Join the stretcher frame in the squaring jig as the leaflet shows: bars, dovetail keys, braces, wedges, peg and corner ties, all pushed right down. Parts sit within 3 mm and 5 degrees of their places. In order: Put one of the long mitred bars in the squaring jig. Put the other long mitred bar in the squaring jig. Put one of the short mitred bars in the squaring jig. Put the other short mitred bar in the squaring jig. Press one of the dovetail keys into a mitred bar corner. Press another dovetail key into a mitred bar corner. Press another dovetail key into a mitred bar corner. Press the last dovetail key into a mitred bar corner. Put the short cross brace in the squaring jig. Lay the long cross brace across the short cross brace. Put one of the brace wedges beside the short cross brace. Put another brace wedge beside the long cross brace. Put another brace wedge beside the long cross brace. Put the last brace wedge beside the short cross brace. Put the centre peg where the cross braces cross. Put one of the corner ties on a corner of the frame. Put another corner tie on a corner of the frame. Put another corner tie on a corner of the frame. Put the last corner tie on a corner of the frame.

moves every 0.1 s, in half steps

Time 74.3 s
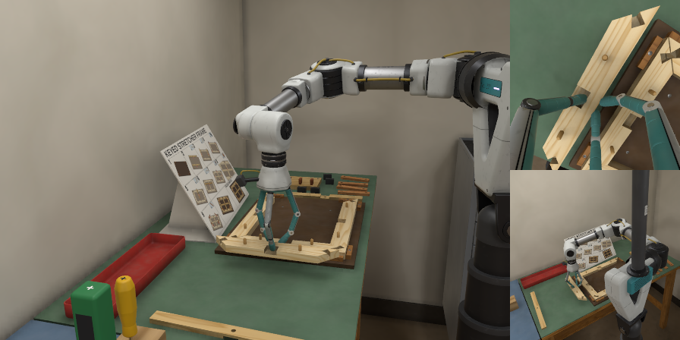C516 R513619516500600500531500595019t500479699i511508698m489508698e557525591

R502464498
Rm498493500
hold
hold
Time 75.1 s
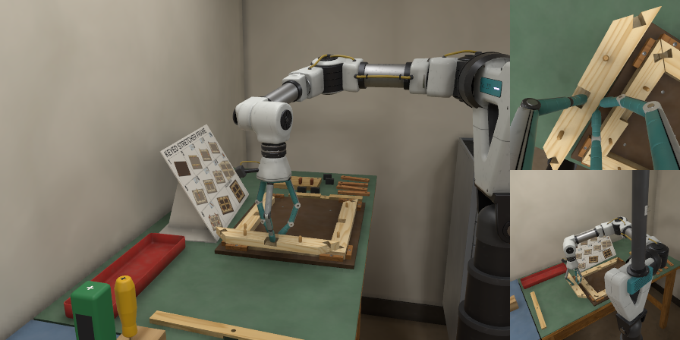C516 R513615516500600500531500595019t500480699i510509697m490509698e557523591

R516496548
R527496578498498500500i497493498m503494498
R534496603e559492592
R540498618
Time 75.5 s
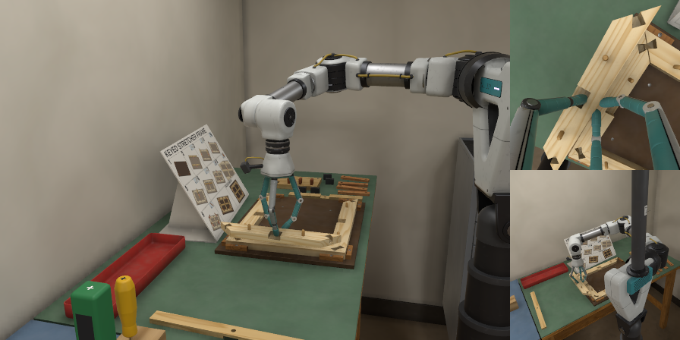C516 R516615528500600499530501595018t500480699i510508697m490508697e563522602

R541496624i496495498m503495498
R543498626
R542498628498500500500
R542498628
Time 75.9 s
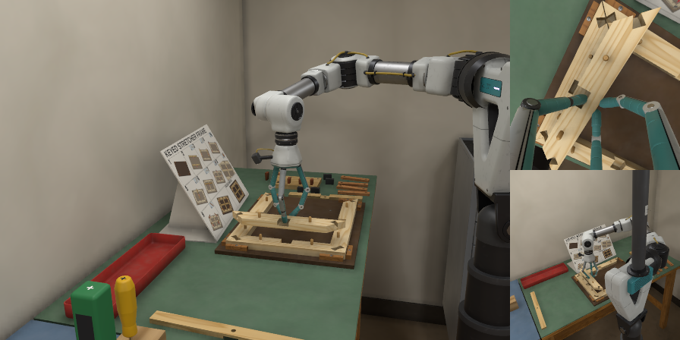C516 R522615546500600499530501595018t500480699i509509697m490509697e577522618

R540496628e599502579
R541496626500498498500e600500571
R541496626e599498563
R543496626
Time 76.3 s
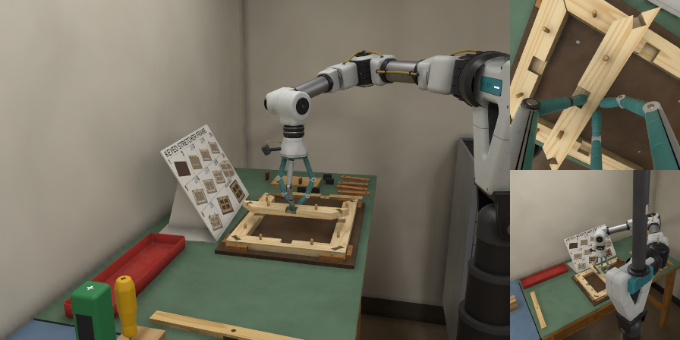C516 R530614571500600497529502596018t500480699i509509697m490509697e594522631

R542496628
R542496628498500500500
R542496628
R542498628
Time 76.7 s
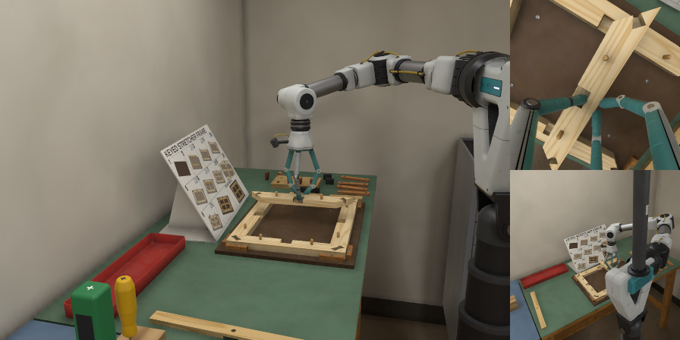C516 R537614593500600496529503596017t500480699i508509697m491509697e612523639

R543498626500498498500i499495499
R541496626
R539496624500498500500
R538498618
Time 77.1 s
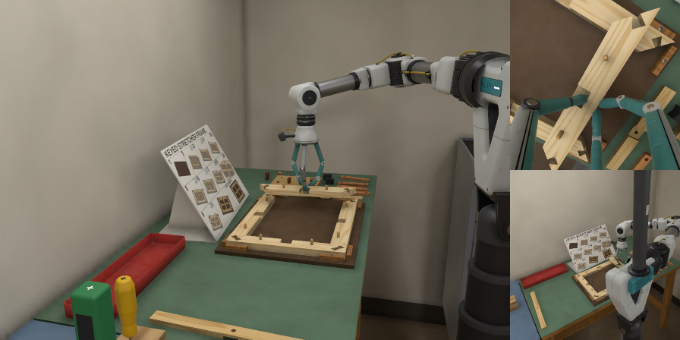C516 R543614615501600496528504596017t500480699i508509697m491509697e627524643

R534506599
R525520572
R515530542
R508536519
